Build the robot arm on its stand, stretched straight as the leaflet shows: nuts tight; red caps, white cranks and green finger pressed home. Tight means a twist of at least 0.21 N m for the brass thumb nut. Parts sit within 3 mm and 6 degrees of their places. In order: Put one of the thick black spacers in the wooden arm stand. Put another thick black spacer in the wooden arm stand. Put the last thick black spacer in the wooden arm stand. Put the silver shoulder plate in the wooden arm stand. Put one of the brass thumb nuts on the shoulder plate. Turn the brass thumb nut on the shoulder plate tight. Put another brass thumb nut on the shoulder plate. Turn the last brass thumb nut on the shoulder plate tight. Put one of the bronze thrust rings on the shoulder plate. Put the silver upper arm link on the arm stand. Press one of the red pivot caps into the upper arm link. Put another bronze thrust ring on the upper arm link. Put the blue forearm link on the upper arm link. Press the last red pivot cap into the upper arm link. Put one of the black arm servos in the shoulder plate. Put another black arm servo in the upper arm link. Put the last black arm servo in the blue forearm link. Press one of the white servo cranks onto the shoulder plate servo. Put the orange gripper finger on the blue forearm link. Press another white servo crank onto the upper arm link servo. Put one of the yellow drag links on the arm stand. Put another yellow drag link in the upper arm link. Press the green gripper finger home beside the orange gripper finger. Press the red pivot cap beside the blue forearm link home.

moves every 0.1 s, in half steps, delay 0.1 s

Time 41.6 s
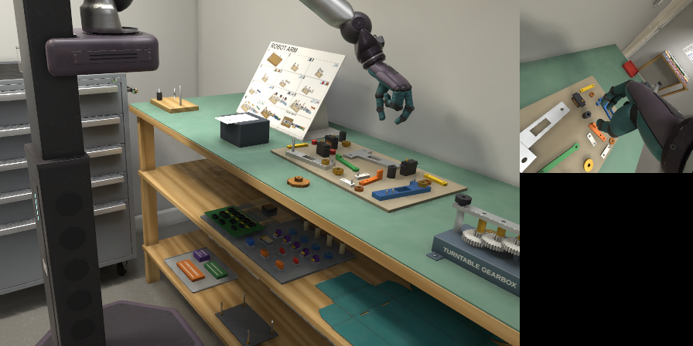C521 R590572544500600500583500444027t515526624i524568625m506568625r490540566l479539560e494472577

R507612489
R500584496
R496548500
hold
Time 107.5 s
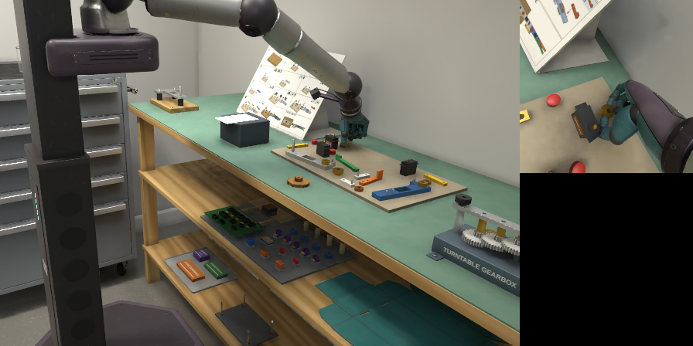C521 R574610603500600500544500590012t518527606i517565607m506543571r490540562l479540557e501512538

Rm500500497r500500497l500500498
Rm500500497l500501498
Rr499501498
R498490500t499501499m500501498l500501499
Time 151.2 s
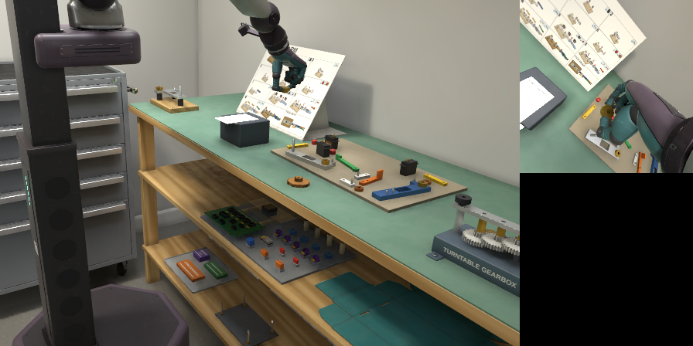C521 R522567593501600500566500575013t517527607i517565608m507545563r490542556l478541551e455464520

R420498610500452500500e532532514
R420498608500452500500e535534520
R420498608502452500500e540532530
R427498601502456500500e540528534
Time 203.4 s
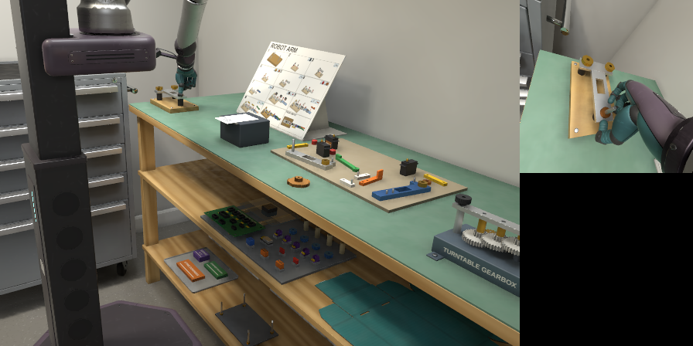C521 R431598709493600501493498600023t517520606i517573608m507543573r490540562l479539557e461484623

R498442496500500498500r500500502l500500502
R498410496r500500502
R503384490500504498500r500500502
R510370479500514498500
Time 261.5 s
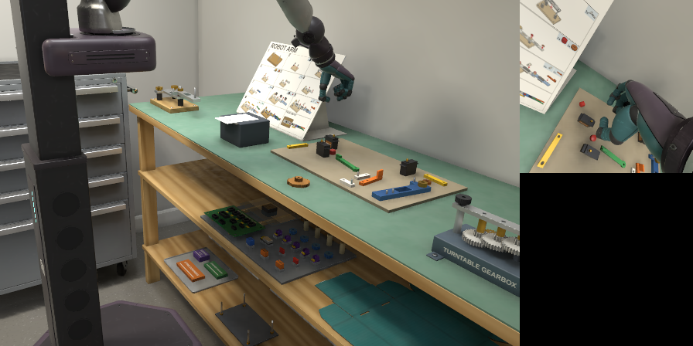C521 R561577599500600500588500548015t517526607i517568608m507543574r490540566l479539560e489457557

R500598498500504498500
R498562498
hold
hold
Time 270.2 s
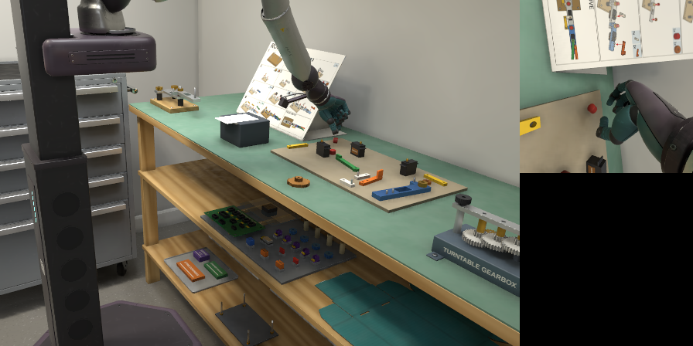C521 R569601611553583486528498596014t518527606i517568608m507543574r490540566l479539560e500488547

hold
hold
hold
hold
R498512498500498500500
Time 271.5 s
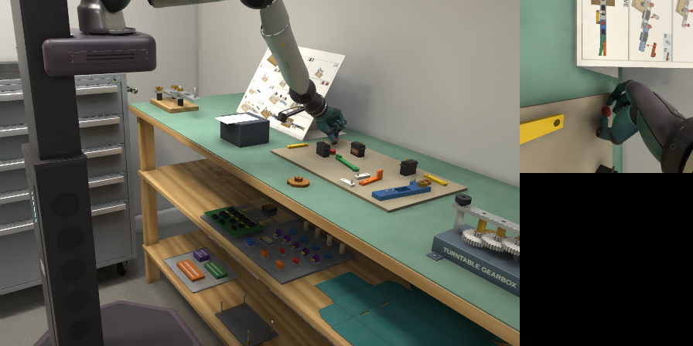C521 R568609611558581488521500598014t518527606i517568608m507543574r490540566l479539560e501497545

hold
Rt500505500i500494500
hold
Ri501494500
Ri501494500
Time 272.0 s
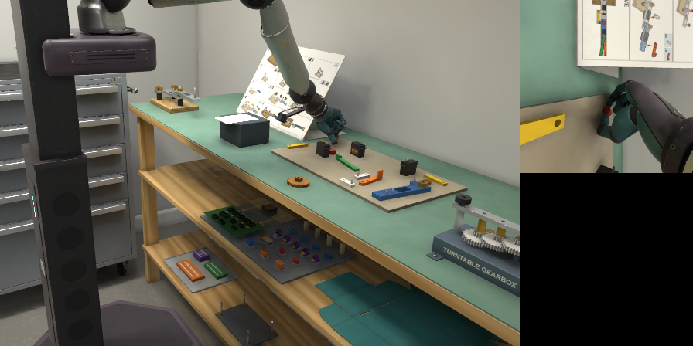C521 R568609611558581488521500598007t518531607i518563608m507543574r490540566l479539560e501497545

Rt500498500i500499499
Rt500499499i500498498m500500499l500501499
Rt500503498i500496497m500500497r500500497l500500498
Rt501505497i501495497l501500497
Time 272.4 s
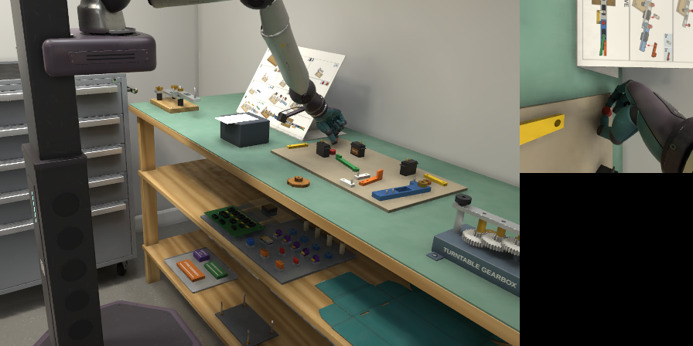C521 R568609611558581488521500598007t517530606i518560607m507543574r490540566l479539559e501497545

Ri501496498m500500497r500500497l501501497
Rt500505498i501494498m500500497r500500497l501501497
Rm500500497r500500497
Ri501493498m500500497r500500497l500500498
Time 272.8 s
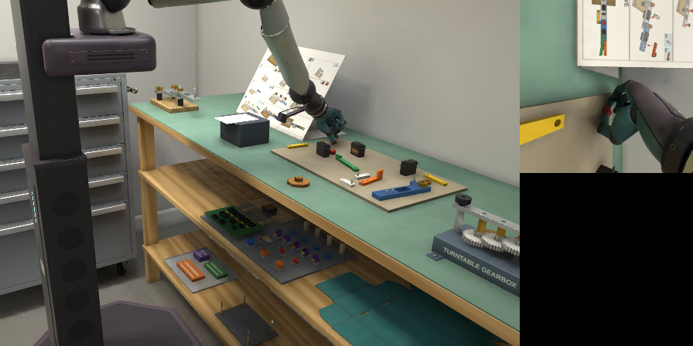C521 R568609611558581488521500598004t518532605i518560608m507543569r490540561l479540555e501497545

Rm500500497r500501497l500500498
hold
Rm500500497r500501498l500501498
R500494498
R500488498
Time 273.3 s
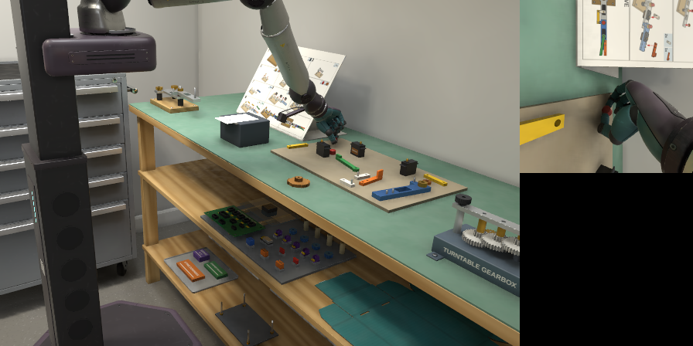C521 R568609611558581488521500598004t518533606i518560608m507544565r490541558l478540552e501497545

R500484498503504508500i501493496m500501498r500501499l500501499
R498488498506512519500
R498492500510520531500
R500496500511526539500m500501500r500501499
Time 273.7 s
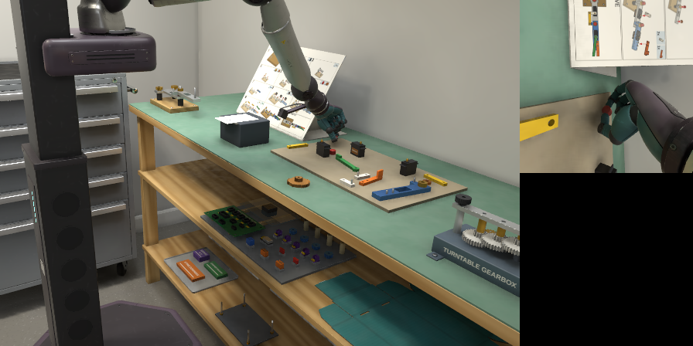C521 R568608611552584487524500597004t518533606i518560608m507544563r490542557l478542551e501496545

R500498500513528541500
R500498500515528541500
R500498498517528540500
R500496498519528540500
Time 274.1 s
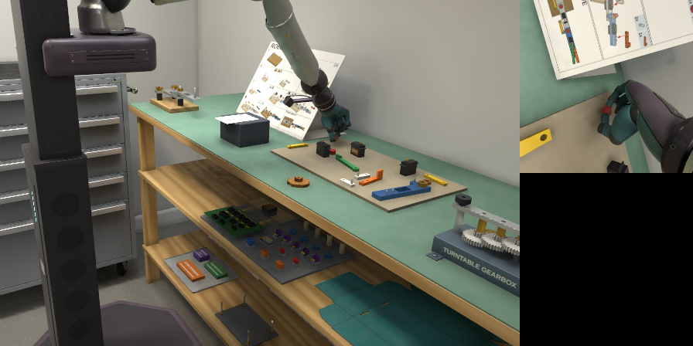C521 R568608611530595488539500592005t518533606i518560608m507545563r490542556l478542551e501493550

R498498498521528540500
R498498498523528538500
R498500496523528538500
R498500496524528535500
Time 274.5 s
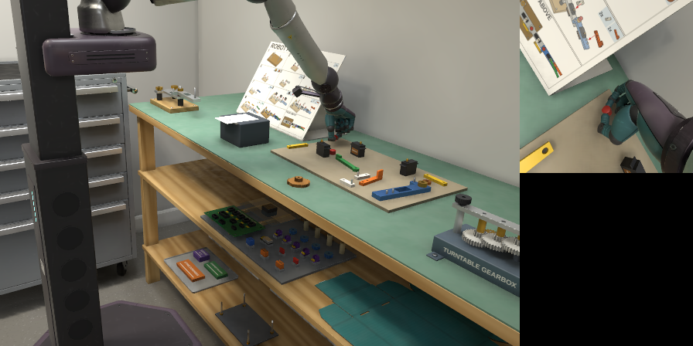C521 R567608611507600496553499585005t518533606i518560608m507545563r490542556l478542551e501494550

R498500496526528535500
R498498496528530533500
R498500496530530533500
R500498498530528531500
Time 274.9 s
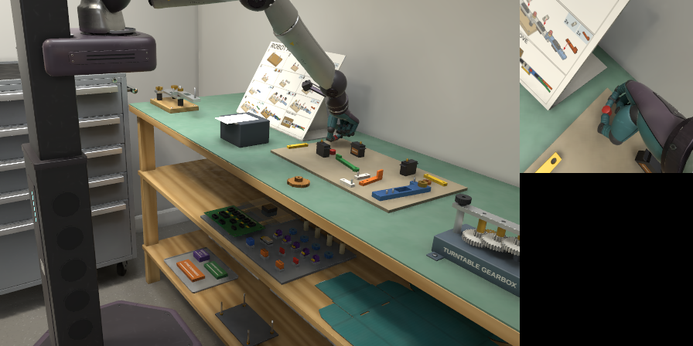C521 R566608611488599511566500575005t518533606i518560608m507545563r490542556l478542551e501498547

R498500498532528530500
R498500498534528530500
R496500496534528528500
R498500496535528526500
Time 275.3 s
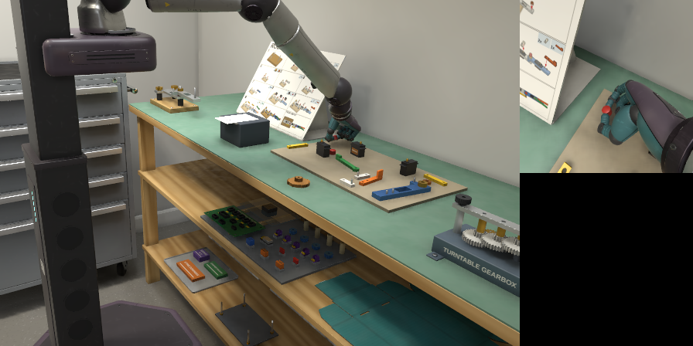C521 R565608612474591531577500563005t518533606i518560608m507545563r490542556l478542551e500505543

R498502496531524521500
R498508498
R498508500
R498508500
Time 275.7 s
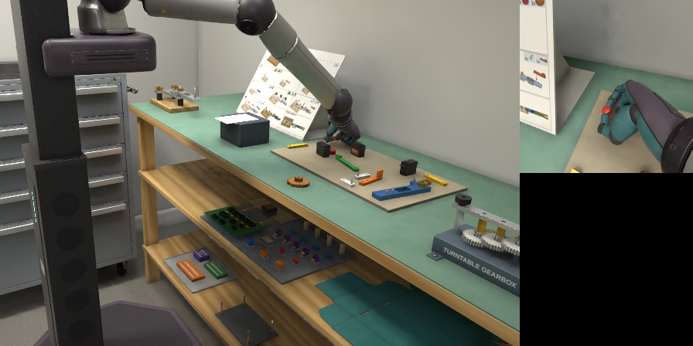C521 R565609612470583548584500554005t518533606i518560608m507545563r490542556l478542551e499511537

R498504500
hold
hold
hold
Rt500502499i501496498
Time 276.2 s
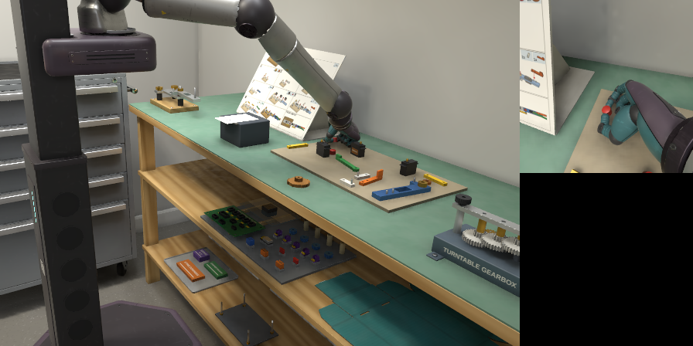C521 R565610612470582549585500553005t518533606i518560608m507545563r490542556l478542551e499513537

Rt499500500i500499500
Rt500498500i500502500
Rt500495501i500504500
Rt500492501i499508499m500499503r500499502l500499501
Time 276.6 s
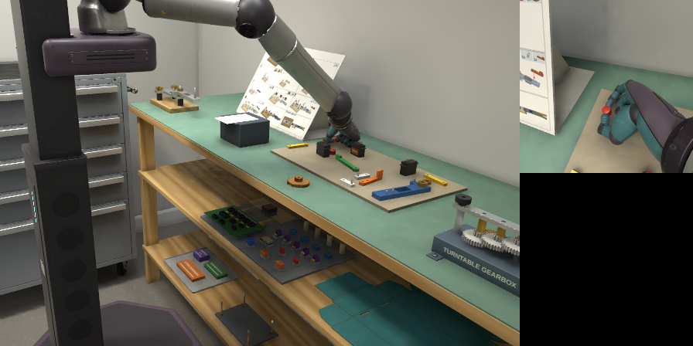C521 R565610612470582548585500553007t518531606i518562609m507545563r490542556l478542551e499513537

Rt499493501m500499507r500497503l500500503
Rt499498499i499504499m500498507r500498506l500499504
Rm499499507l501497504
Ri500499500r500500503l501498504
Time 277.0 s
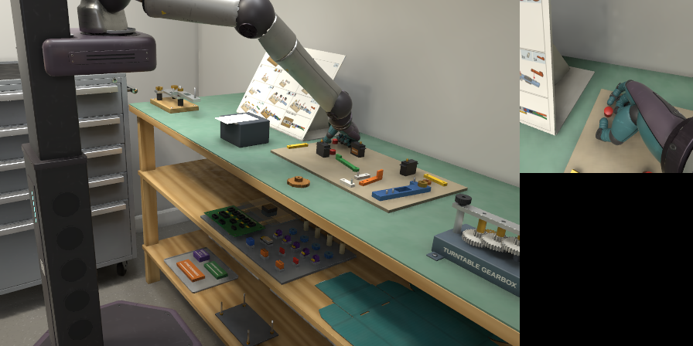C521 R565610612470582548585500553016t517525607i517569607m507543570r490540561l478541555e499513537

Rt500501500m500500503r500500502l501499504
Rr500500502
Rr500500502
R498496500498500500500r500500502
R496488500496500498500
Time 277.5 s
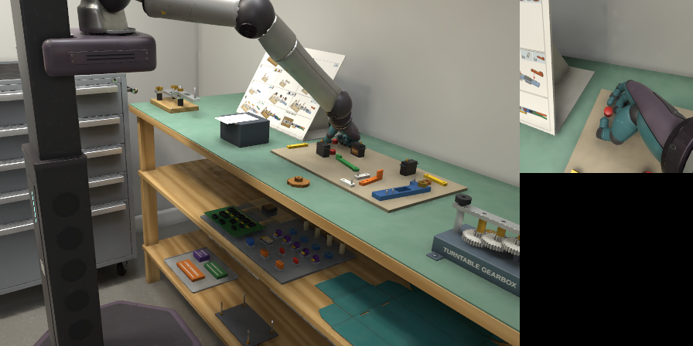C521 R565610612470582548585500553015t517526606i517568608m507543574r490540564l479539559e499513537

R496480500487500493500r500500501
R496472500476500485500
R498468500467500478500
R498466500461500474500
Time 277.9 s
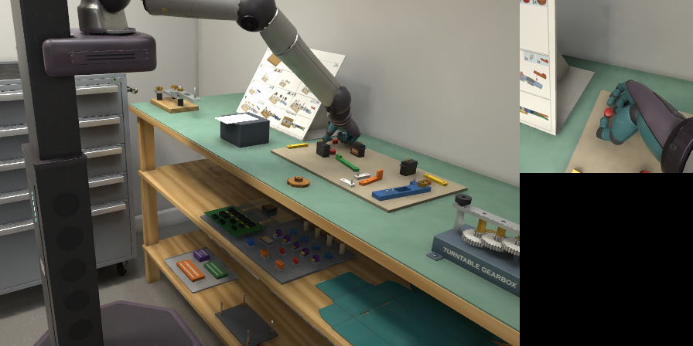C521 R565608612472586544585500553014t517526606i517568608m507543574r490540565l479539559e500508538

R496466500457500473500
R496466502454500471500
R496468502454500471500
R496468502454500471500
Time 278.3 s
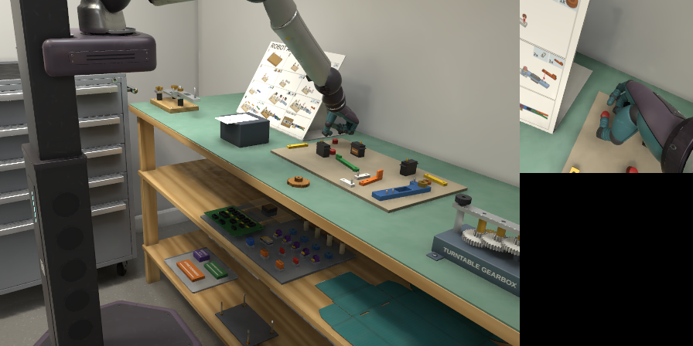C521 R565603611486596523585500553014t517526606i517568608m507543574r490540566l479539559e500492546

R498472502463500476500
hold
hold
hold
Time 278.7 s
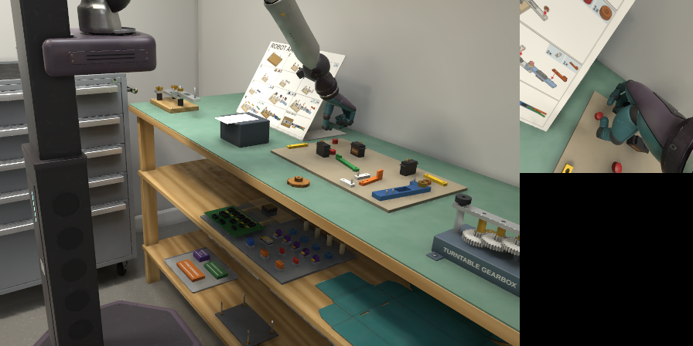C521 R566599611499600502585500553014t517526606i517568608m507543574r490540566l479539559e497479563

R498498498
R498498498
Ri500499500
R502490498500496500500t500501500
R504484496500492500500
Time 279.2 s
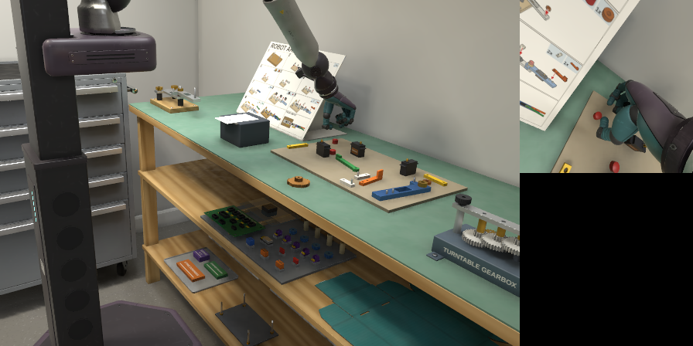C521 R566599611500600500585500553014t517526606i517568608m507543574r490540566l479539559e497478564

R504484496
hold
hold
hold
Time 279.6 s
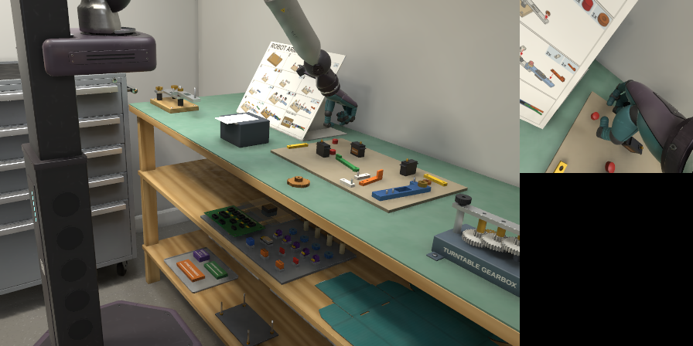C521 R566597610500600500583500556013t517527606i517567608m507543574r490540566l479539559e497477563

R500520498
R500540498
R500554498
R500552498
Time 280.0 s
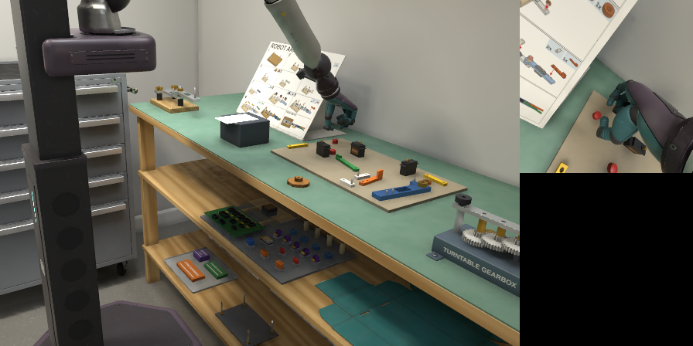C521 R566601610500600500583500556013t517527606i517567608m507543574r490540566l479539559e498480562

R500546498
R498540498
R498528498500500498500
hold
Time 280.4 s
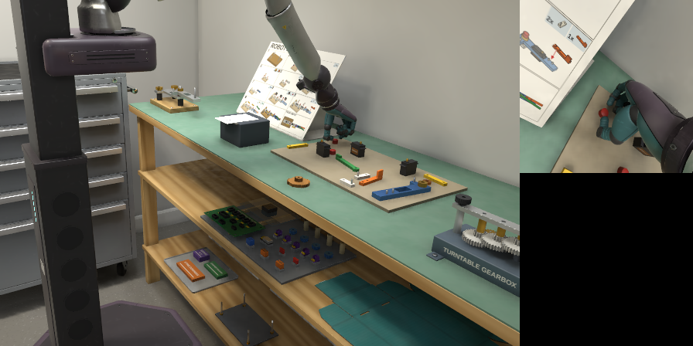C521 R567608610500600500583500556013t517527606i517567608m507543574r490540566l479539559e499487562

hold
hold
hold
Rt500504500i500495500
hold
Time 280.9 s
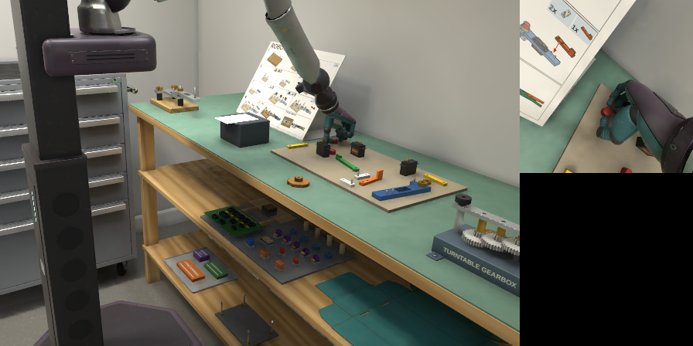C521 R567610610500600500583500556013t517527606i517567608m507543574r490540566l479539559e499489562

Ri501495500
Rt501502500i501495500
Rt500502500i500495500
Rt500499499i500499499
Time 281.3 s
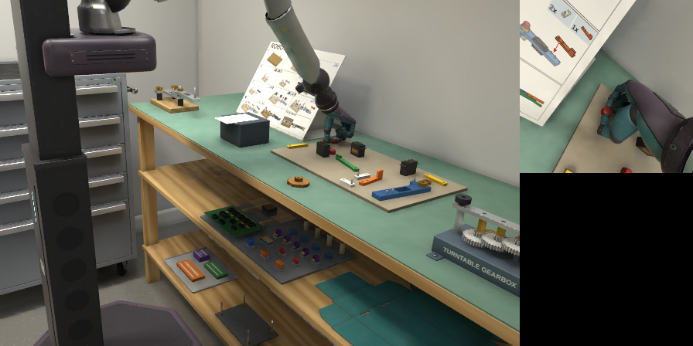C521 R567610610500600500583500556006t518531607i518561608m507543574r490540566l479539559e499489562

Rt500502498i500497498m500500499r500501499l500500499
Rt501506497i501494496m500500497r500500497l500500497
Rt501507497l501500497
Rt501508497i502492496m500500497r500500497
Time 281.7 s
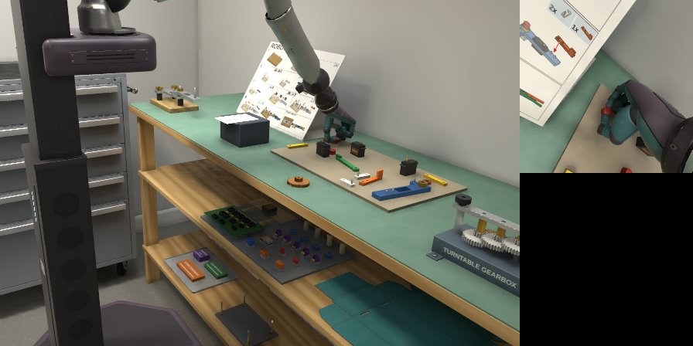C521 R567610610500600500583500556005t518532605i518560607m507543572r490540564l479539557e499489562

Rm500500497r500500497l501501498
Ri501491496m500500497l500500498
Ri501491496m500500497r500500497l500500498
Rm500500497l500500498
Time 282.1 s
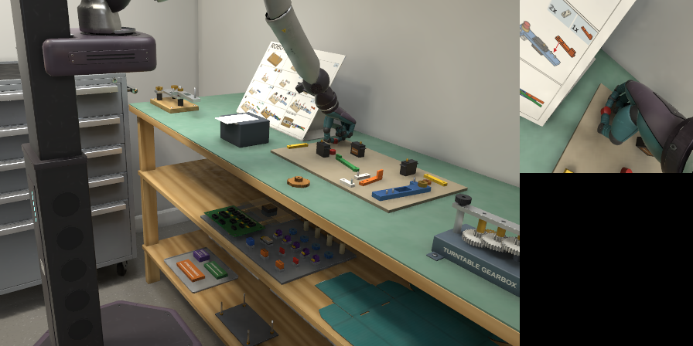C521 R567610610500600500583500556004t518533606i518560608m507543568r491540560l479539555e499489562

Rm500500497r500501497l500501498
R500488500
R500474500m500501498r499501498l500501498
R498444500
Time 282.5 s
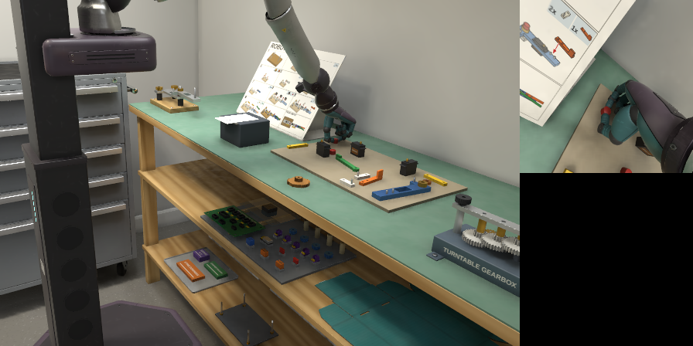C521 R567609610500600500583500556004t518533606i518560608m507543565r491541557l479540552e499489562

R498412500
R498382500t500506497m500501499r500502499l500501499
R498364498
R496356496
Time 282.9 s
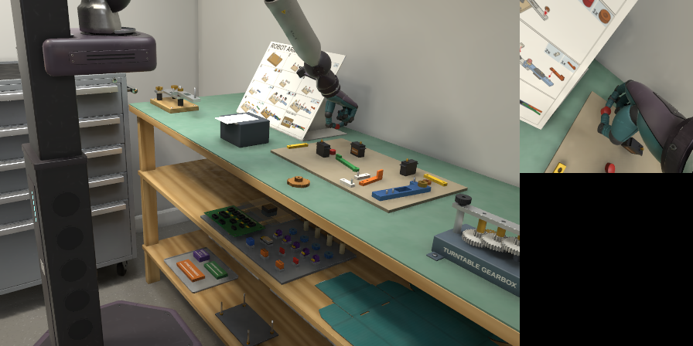C521 R567595610501600500583499556005t518533606i518560608m507545563r490542556l478541551e497478562

R489354493500496502500
R469370494500490502500e452400484
R439400491500478500500e459414457
R410436507502472500500e466434450
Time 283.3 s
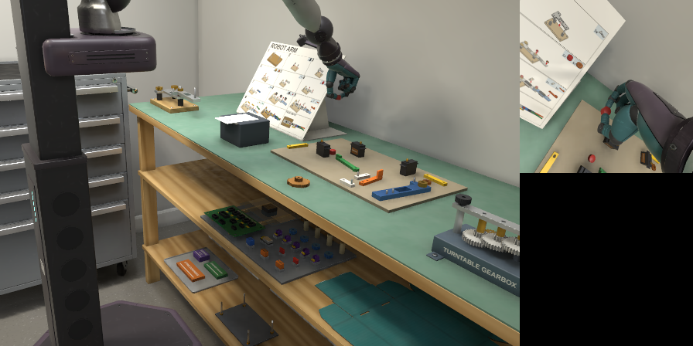C521 R564573610500600500581499558005t518533606i518560608m507545563r490543556l478542551e490460562

R389466533502468500500e473454461
R380486560500470500500e478468486
R378496577500470500500e481476508
R379498585500472500500e482480522
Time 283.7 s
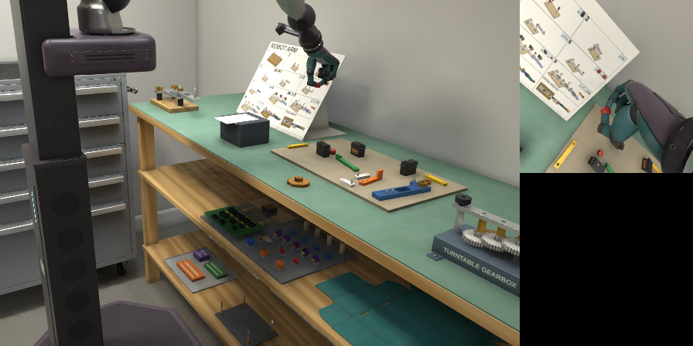C521 R547567615501600501570499571005t518533606i518560608m507545563r490543556l478542551e485451555

R379498587500474502500
R380498589500476502500
R382498591502476500500
R382498592502476500500
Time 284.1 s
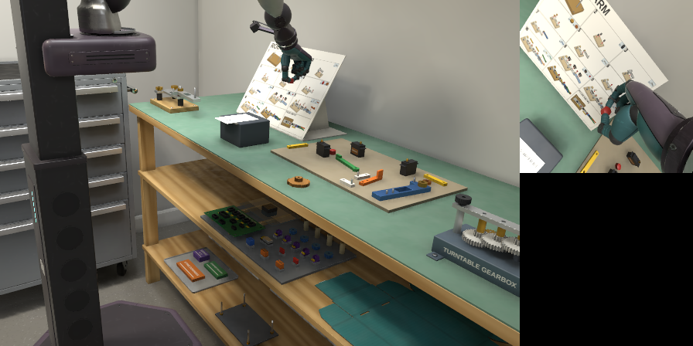C521 R528567630500600501559499581005t518533606i518560608m507545563r490543556l478542551e482447560

R384500590502476500500
R384500590500476500500
R384498590500476500500
R384498592500476500500
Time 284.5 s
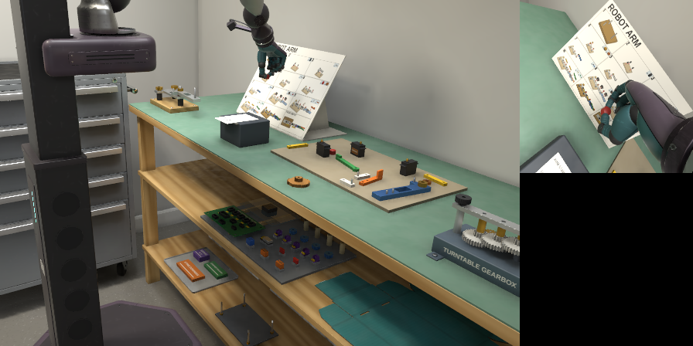C521 R510567645501600501548499588005t518533606i518560608m507545563r490543556l478542551e478445569

R384498590502476500500
R384500590502476500500
R384498590502476500500t499506498i502490495
R384498590502476500500
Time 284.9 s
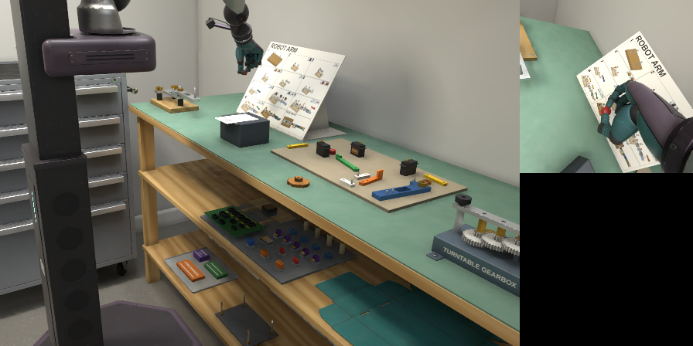C521 R491567660501600502535498594005t518533606i518560608m507545563r490543556l478542551e472444581

R384498590500476500500
R386498590500476500500
R384498590500476500500
R386498590502476500500
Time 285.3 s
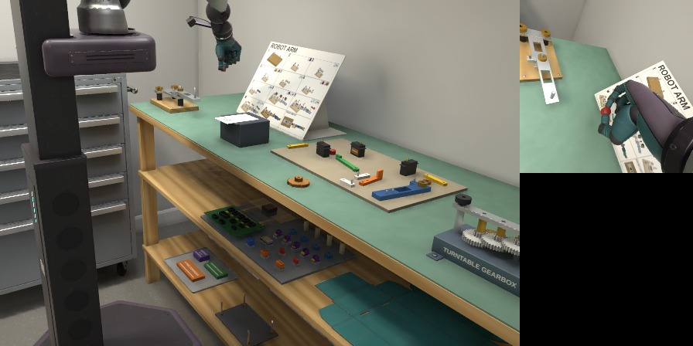C521 R472567676500600502522498597005t517533606i519560608m507545563r490543556l478542551e464444594

R384498590502476500500
R386498590502478500500
R384498590502476500500
R386502590502476498500
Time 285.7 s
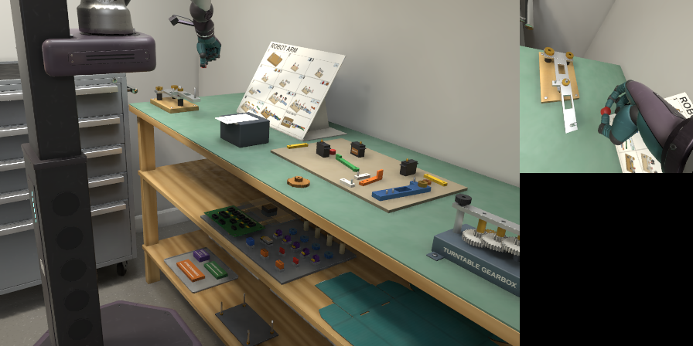C521 R454567691500600502509498600005t517533606i519560608m507545563r490543556l478542551e453446606

R386508588502476498500
R397532579502480500500
R419566562502484500500
R446590539
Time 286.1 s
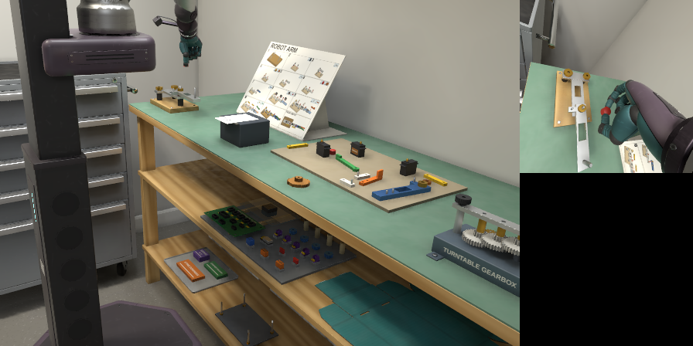C521 R436570705500600503496497600005t517533606i519560608m507545563r490543556l478542551e441451617

R472596519502494500500
R489576505
R498546500
hold
